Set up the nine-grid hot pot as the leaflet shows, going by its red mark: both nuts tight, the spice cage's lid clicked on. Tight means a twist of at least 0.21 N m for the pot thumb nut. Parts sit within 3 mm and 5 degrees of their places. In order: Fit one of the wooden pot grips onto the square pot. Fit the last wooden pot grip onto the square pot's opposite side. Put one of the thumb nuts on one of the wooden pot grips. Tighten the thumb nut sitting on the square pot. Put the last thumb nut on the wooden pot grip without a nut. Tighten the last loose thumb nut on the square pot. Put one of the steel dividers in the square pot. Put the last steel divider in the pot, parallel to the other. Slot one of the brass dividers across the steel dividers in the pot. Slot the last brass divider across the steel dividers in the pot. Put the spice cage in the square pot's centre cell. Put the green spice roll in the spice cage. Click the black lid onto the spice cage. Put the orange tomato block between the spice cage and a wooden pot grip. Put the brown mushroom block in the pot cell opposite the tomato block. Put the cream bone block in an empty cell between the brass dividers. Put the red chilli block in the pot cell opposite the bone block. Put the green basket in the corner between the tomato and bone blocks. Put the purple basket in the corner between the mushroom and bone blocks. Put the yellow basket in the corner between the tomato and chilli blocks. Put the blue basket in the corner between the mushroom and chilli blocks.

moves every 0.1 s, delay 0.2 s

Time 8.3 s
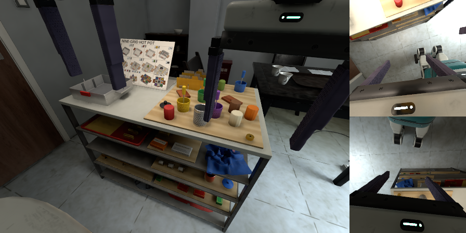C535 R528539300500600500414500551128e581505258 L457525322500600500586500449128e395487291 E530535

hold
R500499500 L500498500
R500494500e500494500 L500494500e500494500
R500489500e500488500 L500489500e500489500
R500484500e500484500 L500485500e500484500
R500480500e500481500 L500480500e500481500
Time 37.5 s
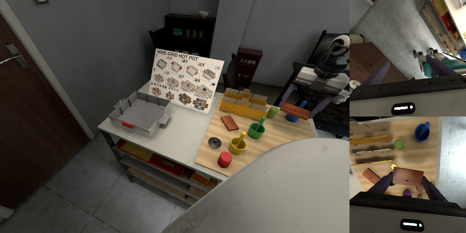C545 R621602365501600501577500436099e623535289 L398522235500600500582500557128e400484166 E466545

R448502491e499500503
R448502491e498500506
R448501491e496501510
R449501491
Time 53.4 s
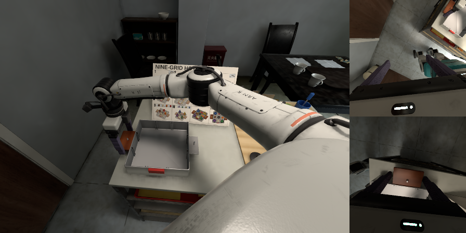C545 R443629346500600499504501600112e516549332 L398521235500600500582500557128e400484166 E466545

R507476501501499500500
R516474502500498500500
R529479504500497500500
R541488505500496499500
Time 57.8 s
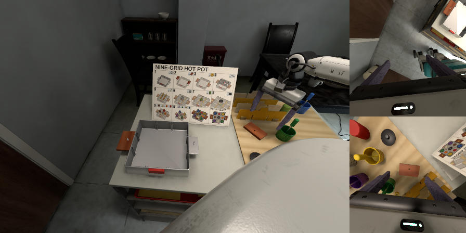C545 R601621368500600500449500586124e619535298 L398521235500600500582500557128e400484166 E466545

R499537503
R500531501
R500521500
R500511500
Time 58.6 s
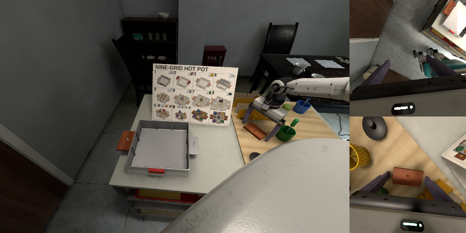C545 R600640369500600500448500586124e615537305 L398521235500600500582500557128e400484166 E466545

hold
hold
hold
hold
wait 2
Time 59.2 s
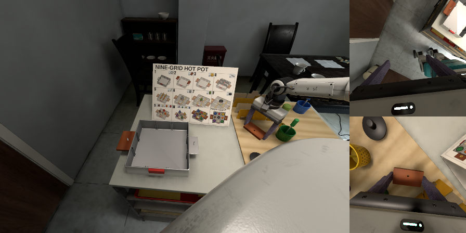C545 R600640369500600500448500586099e615537305 L398521235500600500582500557128e400484166 E466545

hold
R500492500
R500481500
R500466501
R500455500e509500485 Le499500500
R500449499
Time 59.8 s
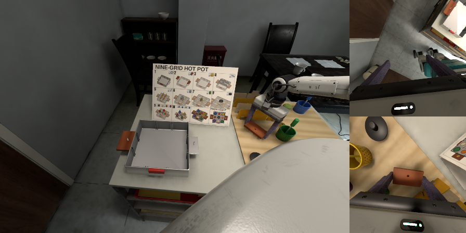C545 R600634369500600500448500585099e617536302 L398521235500600500582500557128e400484166 E466545

R499448499
R495454498499501500500
R487462496499502500500
R474478492500505500500
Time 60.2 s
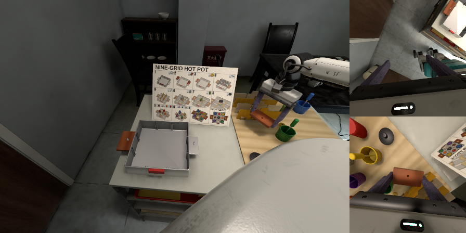C545 R600612369500600500448500586099e620536297 L398522235500600500582500557128e400484166 E466545

R462494487500508500500
R454504484499510500500
R450508484499510501500
R450510484500510501500
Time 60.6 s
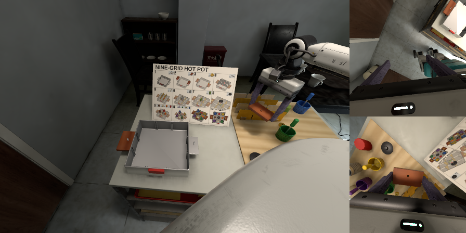C545 R587604365501600500457500590099e619535298 L398522235500600500582500557128e400484166 E466545

R451511483500511501500
R451511483500511501500
R450511483499510501500
R450511483500510501500
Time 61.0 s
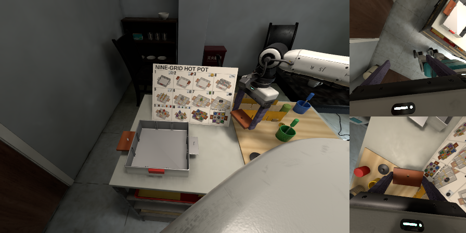C545 R564609357501600500472500596099e616535305 L398522235500600500582500557128e400484166 E466545

R451511483500511500500
R451510483500511501500
R451510483500510501500e473503529
R454511485500510501500e471501528
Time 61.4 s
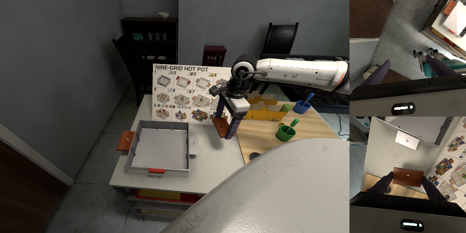C545 R542614350501600500488500599099e606538316 L398522235500600500582500557128e400484166 E466545

R460511487500509501500
R472509491500506501500
R483505494500503500500
R493503497
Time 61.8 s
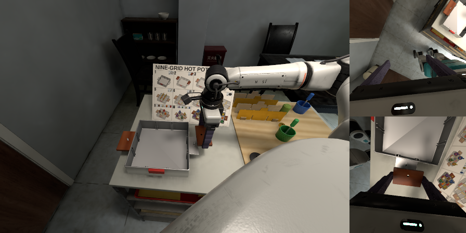C545 R523619343500600500502500600099e595539327 L398522235500600500582500557128e400484166 E466545

hold
R500500500
hold
hold
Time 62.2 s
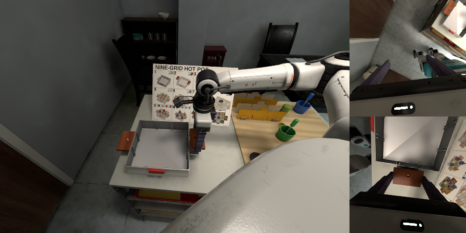C545 R520620342500600500504500600099e593539328 L398522235500600500582500557128e400484166 E466545

R500501500500501500500
R500503499
R500504498
R500504498500501501500
R500504498
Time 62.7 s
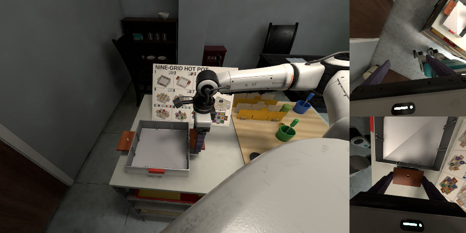C545 R520621342500600500505500600099e593540328 L398522235500600500582500557128e400484166 E466545

R500504498
R500504499499501500500
R500505499
R500505500500500500500
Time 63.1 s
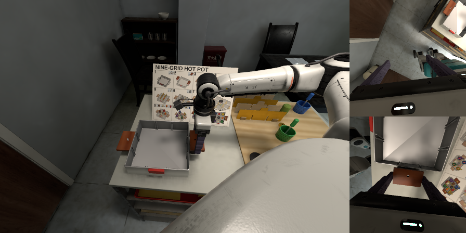C545 R520623341499600500506500600099e593540328 L398522235500600500582500557128e400484166 E466545

R500505500
R501505499
R501505499
R500505499
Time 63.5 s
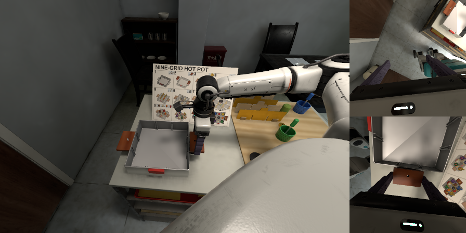C545 R520625341499600500507500600099e593541328 L398522235500600500582500557128e400484166 E466545

R500506499
R500506499
R499505499
R499505499
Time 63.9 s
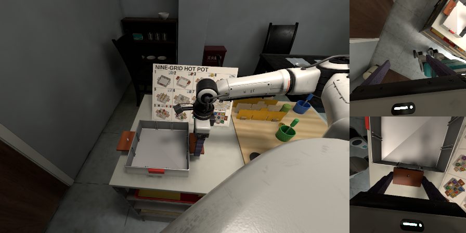C545 R520628341499600500507500600099e592542328 L398522235500600500582500557128e400484166 E466545

R500505499
R500504499
hold
R500502499
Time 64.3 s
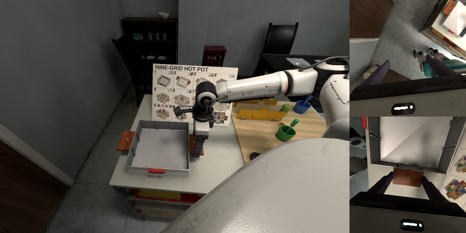C545 R520630341499600500507500600099e592542328 L398522235500600500582500557128e400484166 E466545

hold
hold
R500500500500500500500
hold
hold
hold
R500500500500500500514
R500500500500500500513
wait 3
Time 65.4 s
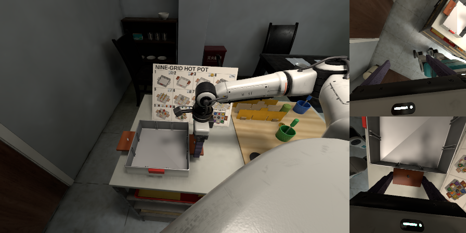C545 R520630341500600500507500600112e592542328 L398522235500600500582500557128e400484166 E466545

hold
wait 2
R500493500
R501485500500500500460
R507477502500503500460
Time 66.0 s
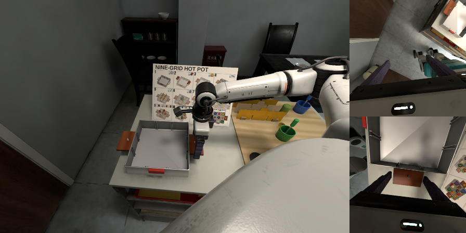C545 R520629341500600500507500600112e592542328 L398522235500600500582500557128e400484166 E466545

R516473505500506500460
R528477509500511500500
R539485512499515500460
R544490514499517500468
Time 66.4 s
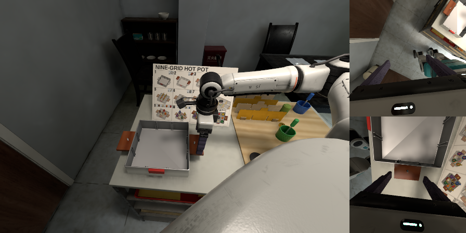C545 R525619343499600500513500599093e599539323 L398522235500600500582500557128e400484166 E466545

R546491515500518499500
R547491515500518499500
R547491514500518500500
R547492514500518500500
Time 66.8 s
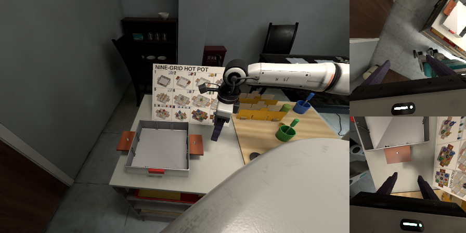C545 R545614349499600500539500592062e611536310 L398522235500600500582500557128e400484166 E466545

R546492515500518499500
R546491515500518499500e512500481
R546491515500517499500e510501483
R546491515500517499500e508501487
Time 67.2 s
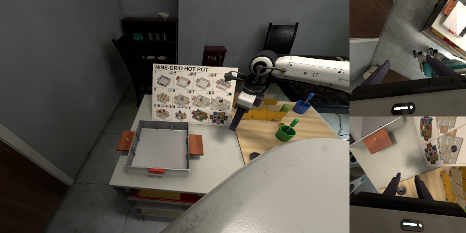C545 R566610356499600500563501577050e618535300 L398522235500600500582500557128e400484166 E466545

R546492515500518499500e505500489
R547494514500518499500e504500492
R547496515500518499500e502500494
R546498515500518499500e501500498
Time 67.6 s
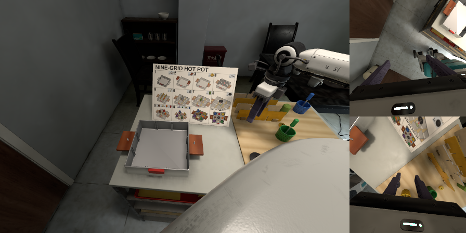C545 R587607362499600499582501557050e621536295 L398522235500600500582500557128e400484166 E466545

R546499515500518499500e500500501
R546500515501518499500e498500504
R546500515501517499500e497500507
R546500515500517499500e494501512
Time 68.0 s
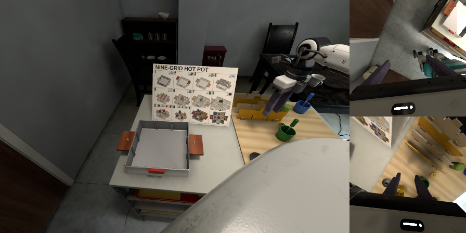C545 R608606369499600499595501532050e620536295 L398522235500600500582500557128e400484166 E466545

R546501515500517499500
R542504514501516499500
R537506513501514499500
R527506510501510499500
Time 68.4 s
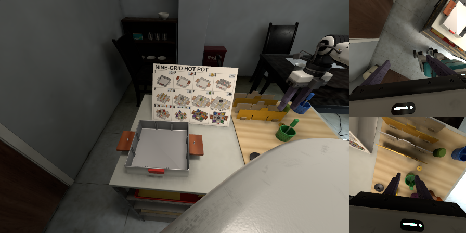C545 R628606375499600499600501505050e617536302 L398522235500600500582500557128e400484166 E466545

R515505506501506499500
R507503503500503498500
R502502502
hold
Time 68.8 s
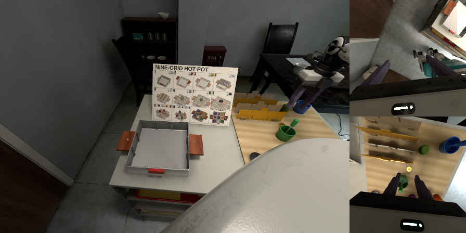C545 R638608378499600500600501491050e613536308 L398522235500600500582500557128e400484166 E466545

hold
hold
R501508499
R501519499
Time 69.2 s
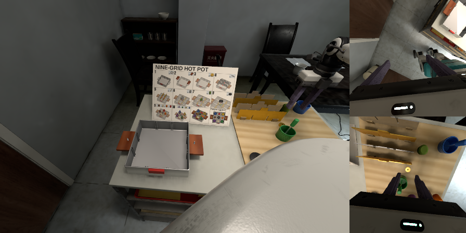C545 R639608379500600500600500491050e613536308 L398522235500600500582500557128e400484166 E466545

R500529500
R500536500
R500540500
R501539500
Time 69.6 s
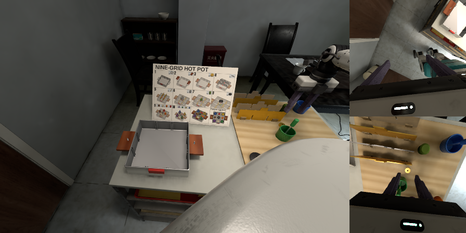C545 R639618378500600500600500491050e611537310 L398522235500600500582500557128e400484166 E466545

R501535500
R500530499
R500520500
R500510500
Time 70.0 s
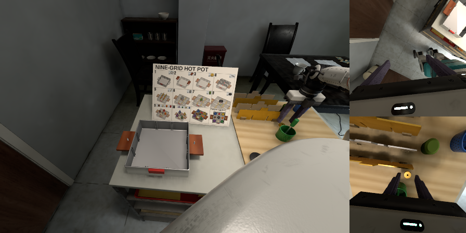C545 R639635378500600500600500491050e606543316 L398522235500600500582500557128e400484166 E466545

R500504500
hold
hold
R500500500501500500463
